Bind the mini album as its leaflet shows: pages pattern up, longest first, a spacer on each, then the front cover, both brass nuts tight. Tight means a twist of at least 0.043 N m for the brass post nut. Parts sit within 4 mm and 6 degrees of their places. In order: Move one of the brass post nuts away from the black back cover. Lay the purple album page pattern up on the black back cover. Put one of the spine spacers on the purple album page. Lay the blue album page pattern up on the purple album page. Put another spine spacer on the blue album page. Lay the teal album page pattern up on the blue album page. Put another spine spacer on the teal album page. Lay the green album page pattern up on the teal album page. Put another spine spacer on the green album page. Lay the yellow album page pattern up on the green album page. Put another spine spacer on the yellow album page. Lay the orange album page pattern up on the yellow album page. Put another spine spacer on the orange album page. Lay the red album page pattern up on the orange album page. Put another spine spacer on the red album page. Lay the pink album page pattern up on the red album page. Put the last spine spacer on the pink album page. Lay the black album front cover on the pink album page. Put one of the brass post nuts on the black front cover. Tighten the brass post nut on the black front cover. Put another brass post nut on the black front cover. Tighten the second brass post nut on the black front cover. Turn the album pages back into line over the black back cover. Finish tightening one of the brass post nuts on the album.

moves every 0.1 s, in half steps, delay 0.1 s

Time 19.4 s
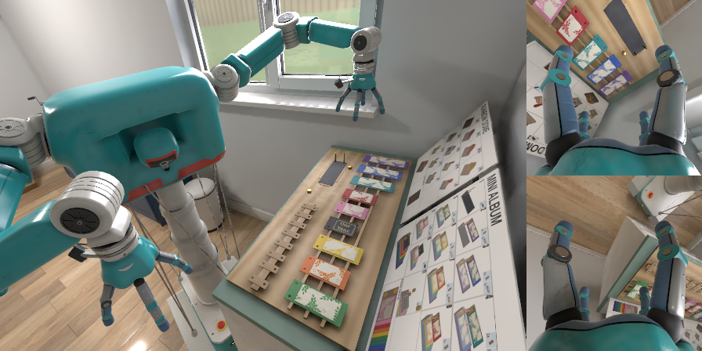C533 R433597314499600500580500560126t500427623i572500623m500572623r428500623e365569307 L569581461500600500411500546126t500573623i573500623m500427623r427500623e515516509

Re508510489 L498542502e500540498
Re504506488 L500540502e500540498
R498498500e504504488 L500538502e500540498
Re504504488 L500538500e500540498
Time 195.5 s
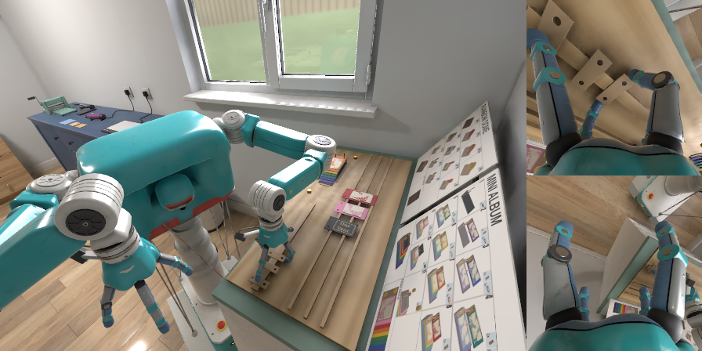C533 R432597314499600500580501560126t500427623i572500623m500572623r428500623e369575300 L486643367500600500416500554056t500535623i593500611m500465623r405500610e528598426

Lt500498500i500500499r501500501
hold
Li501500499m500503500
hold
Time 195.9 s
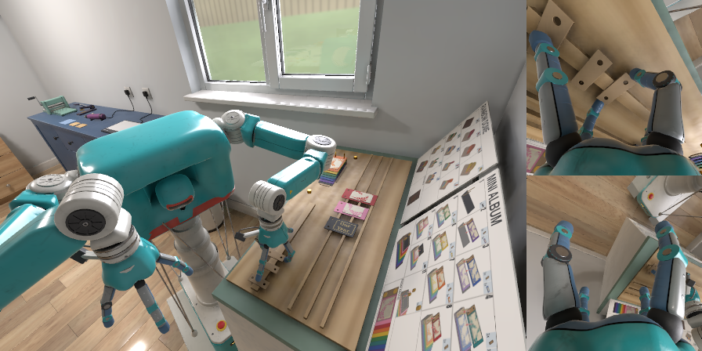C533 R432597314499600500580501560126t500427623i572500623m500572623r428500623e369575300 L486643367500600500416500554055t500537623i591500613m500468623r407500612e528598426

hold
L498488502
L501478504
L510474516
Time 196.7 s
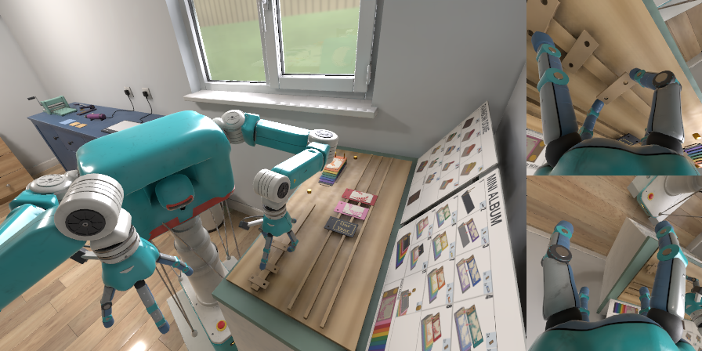C533 R432597314499600500580501560126t500427623i572500623m500572623r428500623e369575300 L491638374500600500416500554055t500536623i590500614m500468623r407500611e531595433

L555486589
L557486592
L557488592
L557488592
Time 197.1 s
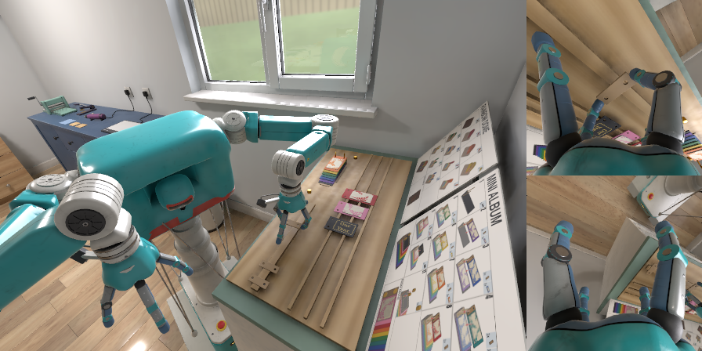C533 R432597314499600501580501560126t500427623i572500623m500572623r428500623e369575300 L503636392500600500416500554055t500536623i590500614m500468623r407500611e537590456

L555488589
L557486590
L557486590
L557488592
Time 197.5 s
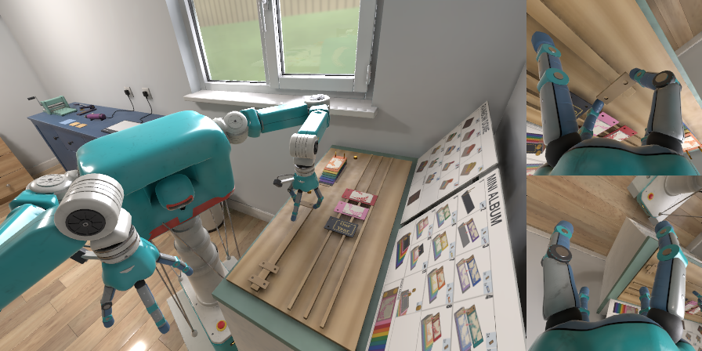C533 R432597314499600501580501560126t500427623i572500623m500572623r428500623e369575300 L515634412500600500416500554055t500536623i590500614m500468623r407500611e535579481

L557488592
L555486591
L557486590
L557486590
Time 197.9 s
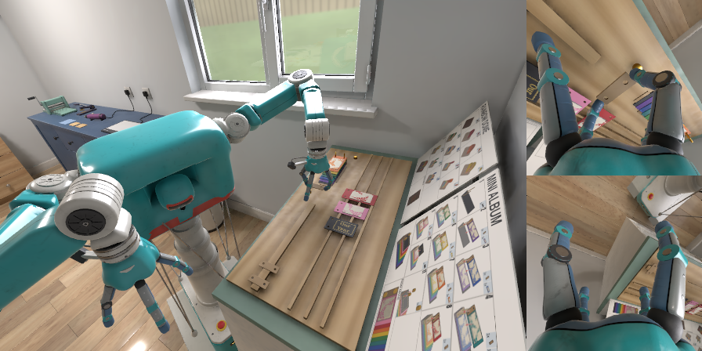C533 R432597314499600500580501560126t500427623i572500623m500572623r428500623e369575300 L528632431500600501416500554055t500536623i590500614m500468623r407500611e523560501

L557488592e436430533
L557490592e445448526
L555492591e457464518
L555494591e468476513
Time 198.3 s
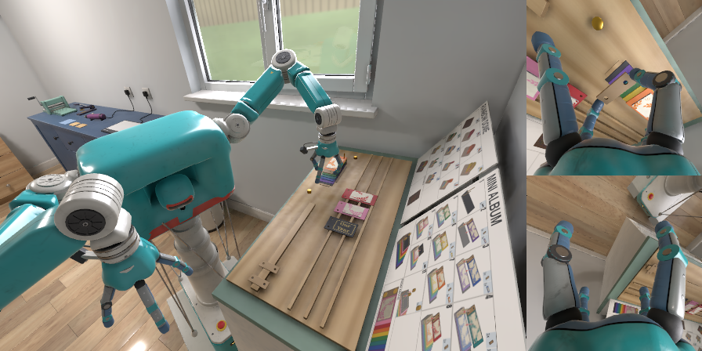C533 R432597314499600500580501560126t500427623i572500623m500572623r428500623e369575300 L540630450500600500416500554055t500536623i590500614m500468623r407500611e509545508

L557496590
L557498592
L553500589
L548500580
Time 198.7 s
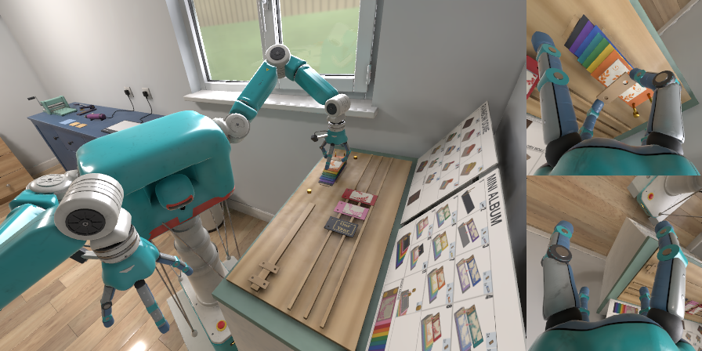C533 R432597314499600500580501560126t500427623i572500623m500572623r428500623e369575300 L553630470500600501416500554055t500536623i590500614m500468623r407500611e504541510

L540498567
L527498547
L518498529
L508498513
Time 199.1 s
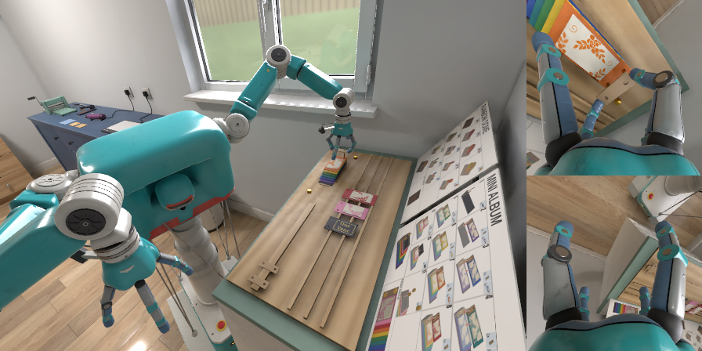C533 R432597314499600500580501560126t500427623i572500623m500572623r428500623e369575300 L562630484500600500416500554055t500536623i590500614m500468623r407500611e504542511

L501498504
hold
hold
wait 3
L495500495498502500500
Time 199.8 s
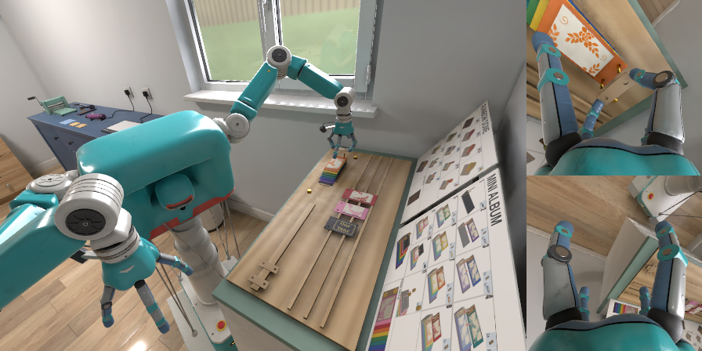C533 R432597314499600500580501560126t500427623i572500623m500572623r428500623e369575300 L563630485500600501416500554055t500536623i590500614m500468623r407500611e504542511

L492502489
L492506489
L493510493
L496512497
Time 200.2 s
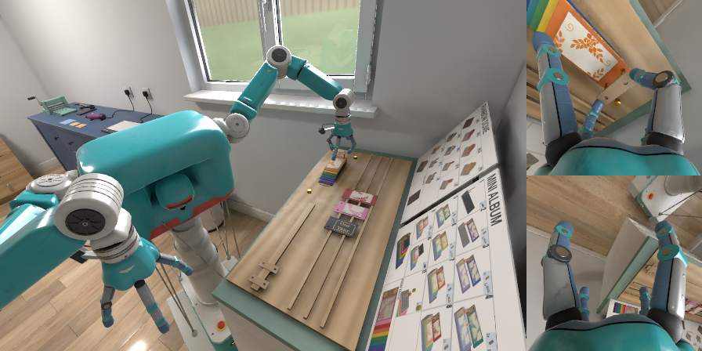C533 R432597314499600500580501560126t500427623i572500623m500572623r428500623e369575300 L561631483500600500417500555055t500536623i590500614m500468623r407500611e504542511

L498514500498498500500
L500518500
L500522500500500500500
L500520502
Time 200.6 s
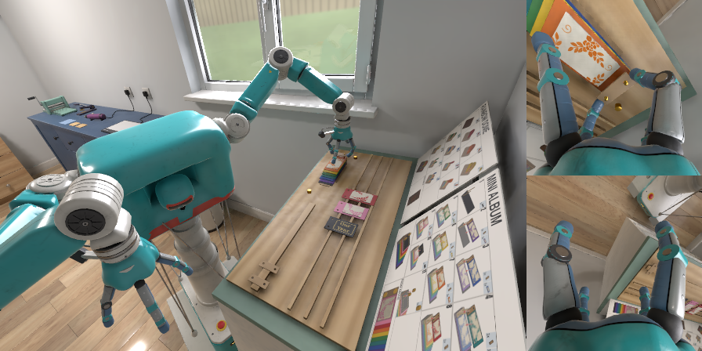C533 R432597314499600500580501560126t500427623i572500623m500572623r428500623e369575300 L561635483500600499416501554055t500536623i590500614m500468623r407500611e505543510

L498518502
Lt500498500m500503500r501500500
L500502500m500503500
Lm500503499
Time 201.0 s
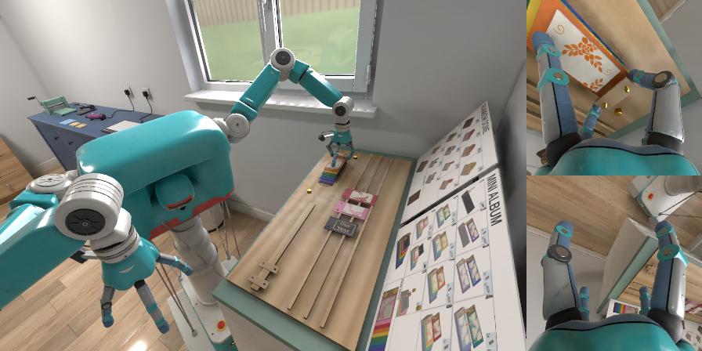C533 R432597314499600500580501560126t500427623i572500623m500572623r428500623e369575300 L561638483500600500416500555051t500535623i590500614m500470623r408500612e507545510

Lr502500501
Li502500498m500502500r501500501
Lt500499500i501500499m500500501
Lt500501500i501500500m500499500r499500500
Lt500502500m500498500
Lt500504500m500496500
Lt500505500m500495500r500500499
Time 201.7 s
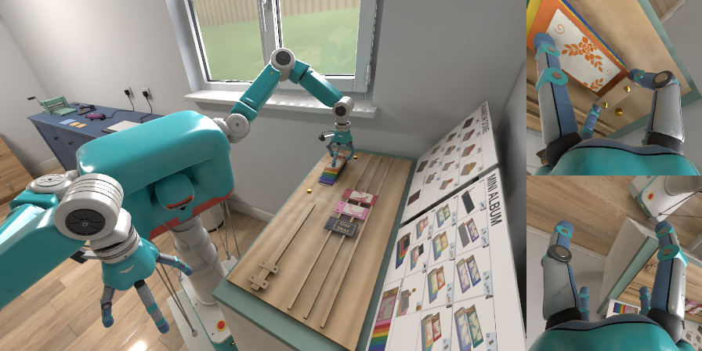C533 R432597314499600500580501560126t500427623i572500623m500572623r428500623e369575300 L561638483500600500416500555053t500536623i589500614m500470623r408500612e507545510

Lt500506500i503500497m500491500r498500498
Lt500503500i505500496m500493500r497500497
Lt500499500i505500496m500496500r496500497
hold
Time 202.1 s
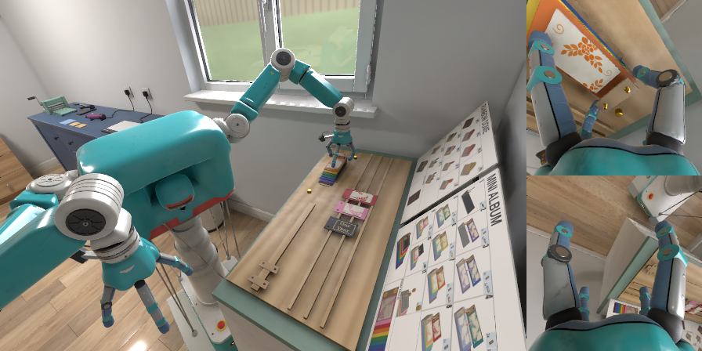C533 R432597314499600500580501560126t500427623i572500623m500572623r428500623e369575300 L561639483500600500416500555067t500542623i592500612m500462623r407500611e507545510

hold
Li501500499
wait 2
L498490502t500501500m500498500r500500499
L498484502
L500480500r499500499
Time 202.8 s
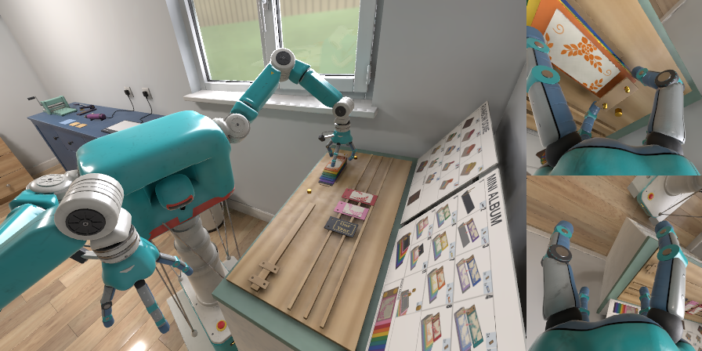C533 R432597314499600500580501560126t500427623i572500623m500572623r428500623e369575300 L561638483500600500416500555066t500540623i596500609m500461623r405500609e507545510

L500482500
L500488500
hold
hold
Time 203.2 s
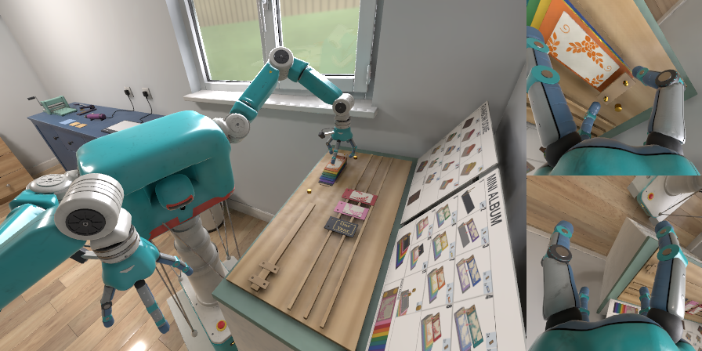C533 R432597314499600500580501560126t500427623i572500623m500572623r428500623e369575300 L561635483500600500416500555068t500541623i596500609m500459623r403500608e506543510

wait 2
Lt500496500m500504500
Lt500495500m500505500
Lm500505500
Lt500496500m500505500
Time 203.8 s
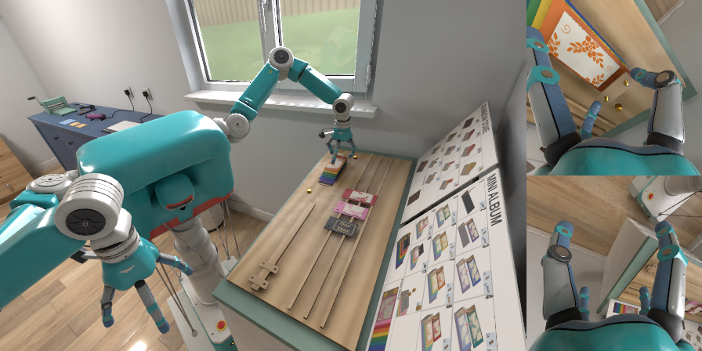C533 R432597314499600500580501560126t500427623i572500623m500572623r428500623e369575300 L561635483500600500416500555061t500537623i596500609m500463623r404500608e506543510

Lt500501500m500505500
Lt500498500i499500501m500503500r502500502
Li497500503r504500503
Lt500496499i496500503m500502499r505500504
Li497500502m500503499
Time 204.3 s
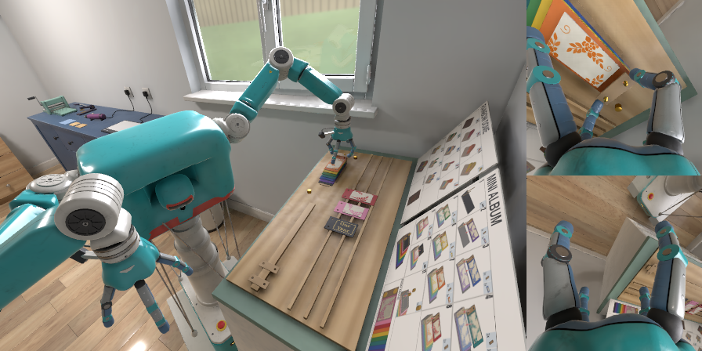C533 R432597314499600500580501560126t500427623i572500623m500572623r428500623e369575300 L561635483500600500416500555056t500536623i595500610m500466623r405500610e506543510

Lr502500502
Lt500497500i498500501r502500502
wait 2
Li499500501
L498498502
hold
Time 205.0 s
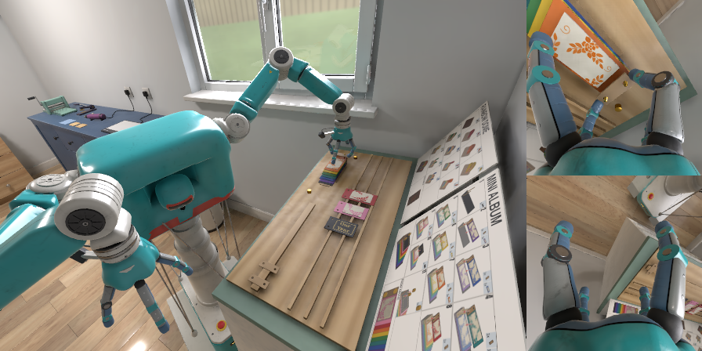C533 R432597314499600500580501560126t500427623i572500623m500572623r428500623e369575300 L561635483500600500416500555055t500535623i590500613m500467623r410500614e506543510

hold
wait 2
L500500502
L502500502
L500500502
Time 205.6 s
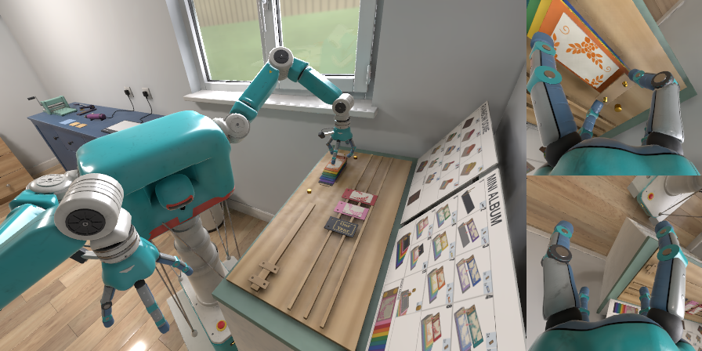C533 R432597314499600500580501560126t500427623i572500623m500572623r428500623e369575300 L561635483500600500416500555055t500535623i590500614m500466623r410500614e506543510

hold
hold
hold
L498504500
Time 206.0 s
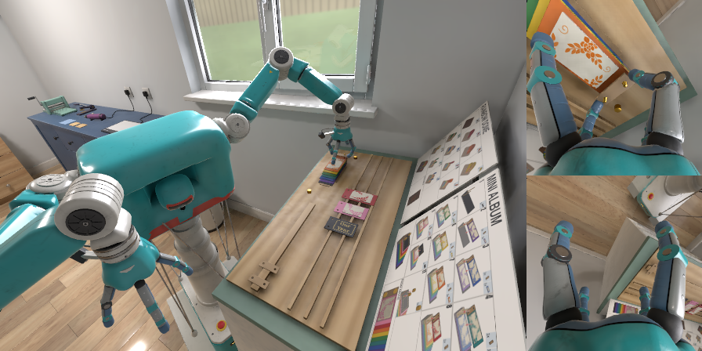C533 R432597314499600500580501560126t500427623i572500623m500572623r428500623e369575300 L561636483500600500416500555055t500535623i590500614m500466623r410500614e506544510

L498510500
L500514502
L500512502
L500506500502500500500
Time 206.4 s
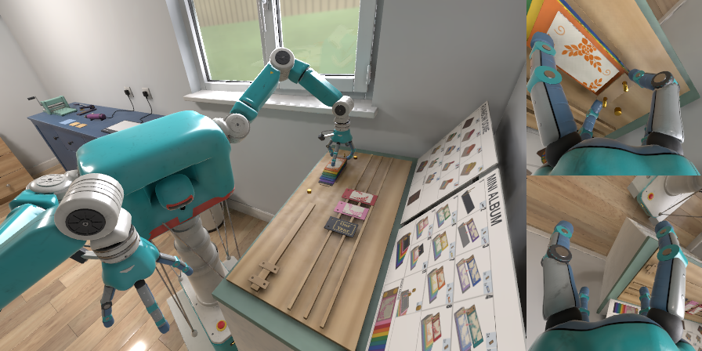C533 R432597314499600500580501560126t500427623i572500623m500572623r428500623e369575300 L561638483500600500416500555055t500535623i590500614m500466623r410500614e506544510

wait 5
L500500502
hold
hold
hold
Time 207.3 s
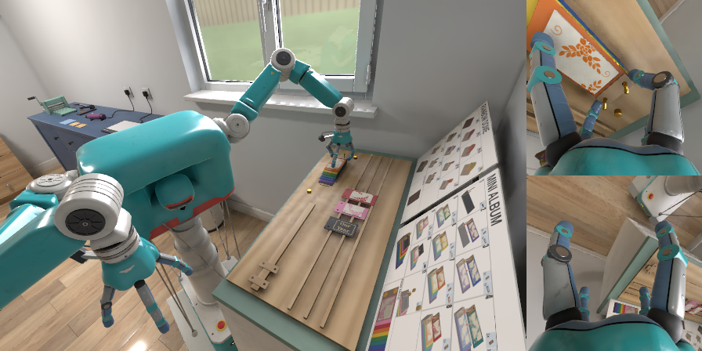C533 R432597314499600500580501560126t500427623i572500623m500572623r428500623e369575300 L561639483500600501416500555056t500536623i590500614m500466623r410500614e507545510

Lt500499500m500501500
Lt500501500m500501500
Lt500502500m500498500
Lt500503500m500497500
Lt500504500m500496500
Li502500499m500496500r498500499
Li504500497r496500497
Li505500496m500498500r496500496
Lm500498500r497500497
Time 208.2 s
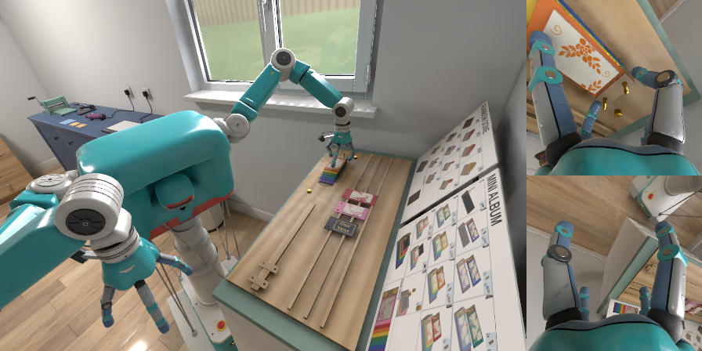C533 R432597314499600500580501560126t500427623i572500623m500572623r428500623e369575300 L561639483500600501416500555065t500540623i592500612m500462623r408500612e507545510

Li503500497r497500497
Lr498500498
Lr498500498
Lr496500496
L500492500t500508500m500491500
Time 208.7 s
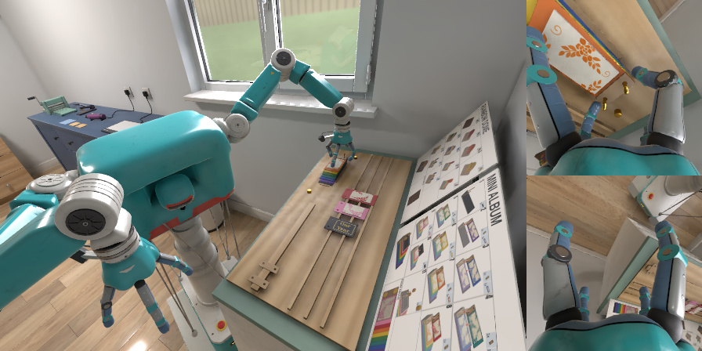C533 R432597314499600500580501560126t500427623i572500623m500572623r428500623e369575300 L561639483500600501416500555066t500540623i596500609m500460623r409500613e507545510

L500482500t500517500m500483500
L498468500t500520500m500480500
L498454498498500500500
L498454484498506500500
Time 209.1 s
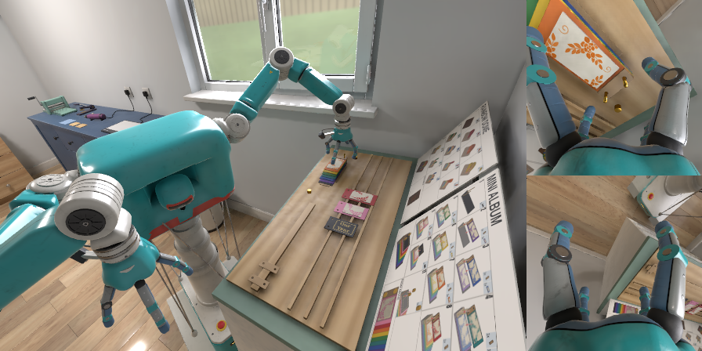C533 R432597314499600500580501560126t500427623i572500623m500572623r428500623e369575300 L561635483500600500416500554101t500558624i596500608m500443623r408500612e506544510

L500468460498516500500
L500486435500526500500
L501494417500532500500
L500498405500536500500
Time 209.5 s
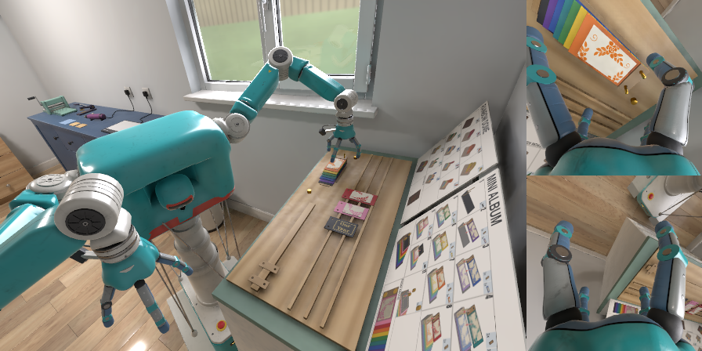C533 R432597314499600500580501560126t500427623i572500623m500572623r428500623e369575300 L561629473500600500425500566109t500561623i596500608m500439623r408500612e506543510

L499504401500538500500
L499510401500538500500
L499514401500536500500
L499518401500538500500
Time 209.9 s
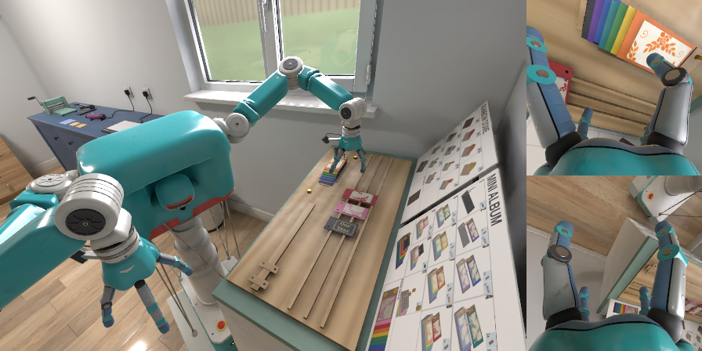C533 R432597314499600500580501560126t500427623i572500623m500572623r428500623e369575300 L561630451500600500446500584109t500561623i596500608m500439623r408500612e516552506

L499522403498538500500
L500522411498534500500
L498520423500530500500
L499514441500522500500
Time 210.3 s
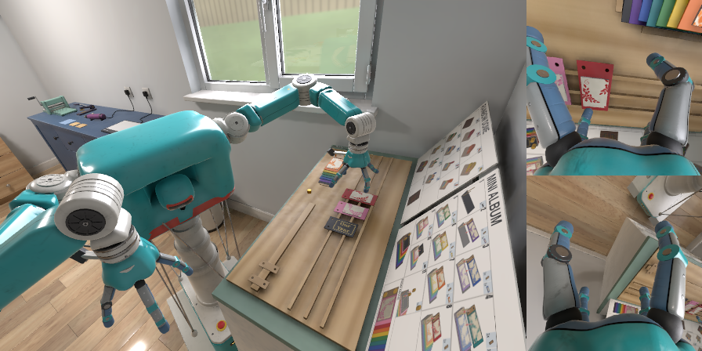C533 R432597314499600500580501560126t500427623i572500623m500572623r428500623e369575300 L561635431500600500470501595109t500561623i596500608m500439623r408500612e527567496

L500508464500514500500
L499502482500508500500
hold
hold
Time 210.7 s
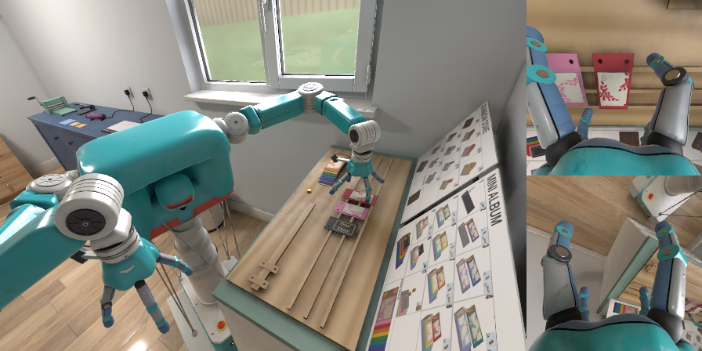C533 R432597314499600500580501560126t500427623i572500623m500572623r428500623e369575300 L561637424500600500479500598109t500561623i596500608m500439623r408500612e531574490

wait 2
Lr497500497
Lt500502500i497500503m500498501r499500500
Lt500506500i490500508m500494501r507500505
Lt500509500i482500512m500491500r515500509
Lt500508500i480500512m500492500r518500510
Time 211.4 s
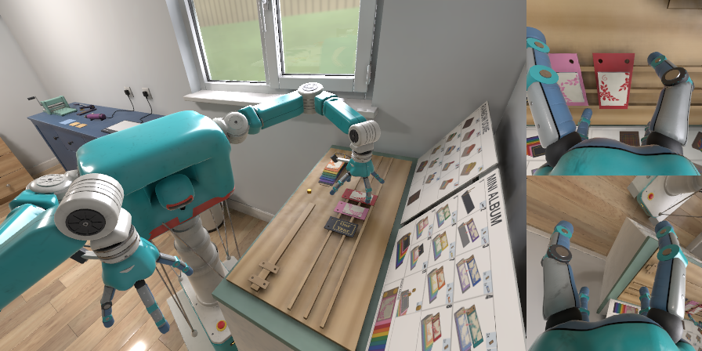C533 R432597314499600500580501560126t500427623i572500623m500572623r428500623e369575300 L561637424500600500479500598115t500564623i593500611m500436624r409500613e531574490

Lt500505500
Lm500498500
hold
hold
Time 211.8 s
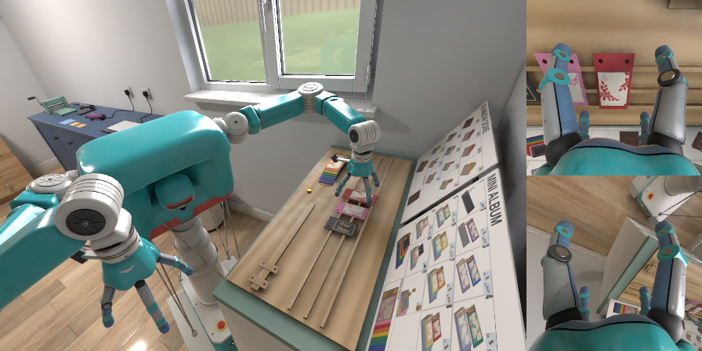C533 R432597314499600500580501560126t500427623i572500623m500572623r428500623e369575300 L561637424500600500479500598126t500573623i574500623m500428623r426500623e531574490

L498506500t500496500i495500500m500504500r505500500
L498514500498502500500t500488500i487500500m500512500r512500500
L496520501i488500500r511500500
L496522501t500491499i489500499m500510499r511500499
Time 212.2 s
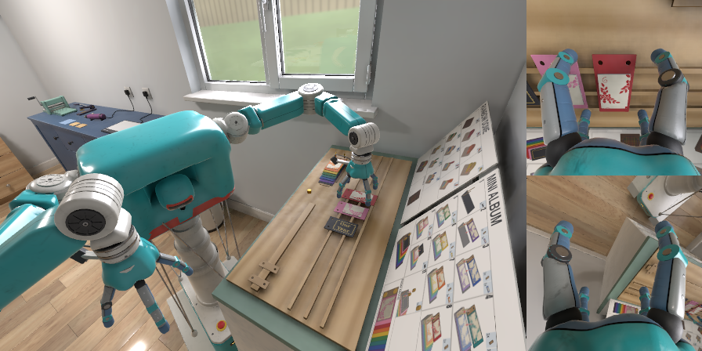C533 R432597314499600500580501560126t500427623i572500623m500572623r428500623e369575300 L561640424500600499480501598115t500564624i564500623m500436624r436500624e532574490

L498520502t500494500i496500500m500503500r504500500
L500514502t500496500i497500500m500504500r504500500
Lt500502501i494500501m500506501r505500501
Lt500503500i498500500m500502500r502500500
